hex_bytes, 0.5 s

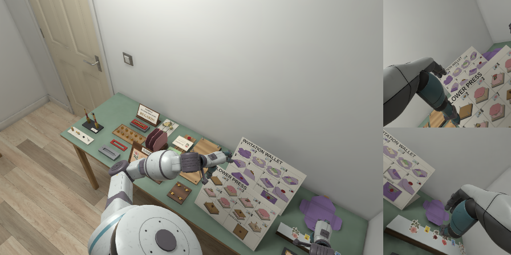R 651 1245 485, 23 94 24, 54 -33 77, 48, tips 22 24 153, 30 93 155, 6 93 154. L 187 1109 760, 24 94 23, -79 32 -52, 119, tips 21 14 152, 30 -130 154, 6 -130 154. Base. Camera 1466, 3 73 68, 100 -4 0

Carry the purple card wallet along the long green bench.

7D6A38B847D685A7D3A6A8008108017FF7D77FE8017E47FF800800800800800800000800800800800800800800800800800800800
